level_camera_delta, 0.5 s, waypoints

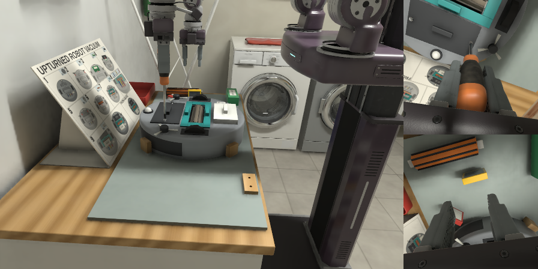R -29 265 1130, 0 100 0, 100 0 -5, 46. L -96 192 768, 0 100 0, 15 0 -99, 30. Base. Camera 436, 1 46 89, 100 -3 0

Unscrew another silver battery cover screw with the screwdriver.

R500500500 L501498498500620500491 B500500500
